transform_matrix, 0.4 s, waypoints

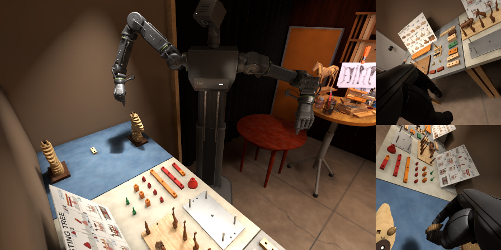R 189 -523 309, 1 -1 -100, 95 31 0, 3, tips 13 29 105, 13 50 106, 6 38 54, -9 35 48, -18 35 44. L 401 400 330, 0 0 -100, -98 20 0, 15, tips 13 -20 104, 12 -59 105, 5 -36 62, -8 -34 55, -18 -33 50. Base. Camera 1199 58 789, -85 -16 -51, -17 99 -2
right matrix: -0.312 0.950 0.008 0.189 0.950 0.312 -0.013 -0.523 -0.014 0.003 -1.000 0.309; gripper: 0.003; thumb: 0.013 0.029 0.105; index: 0.013 0.050 0.106; middle: 0.006 0.038 0.054; ring: -0.009 0.035 0.048; little: -0.018 0.035 0.044
left matrix: -0.198 -0.980 0.001 0.401 -0.980 0.197 -0.003 0.400 0.003 -0.002 -1.000 0.330; gripper: 0.015; thumb: 0.013 -0.020 0.104; index: 0.012 -0.059 0.105; middle: 0.005 -0.036 0.062; ring: -0.008 -0.034 0.055; little: -0.018 -0.033 0.050
base: 0.000 0.000 0.000

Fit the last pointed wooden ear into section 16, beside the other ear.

right matrix: -0.315 0.949 0.001 0.154 0.949 0.315 0.000 -0.479 -0.001 0.001 -1.000 0.251; gripper: 0.000; thumb: 0.014 0.037 0.102; index: 0.015 0.042 0.104; middle: 0.005 0.038 0.054
left matrix: -0.198 -0.980 0.002 0.401 -0.980 0.198 -0.003 0.400 0.002 -0.002 -1.000 0.330; thumb: 0.013 -0.019 0.104; ring: -0.008 -0.034 0.054; little: -0.018 -0.033 0.049
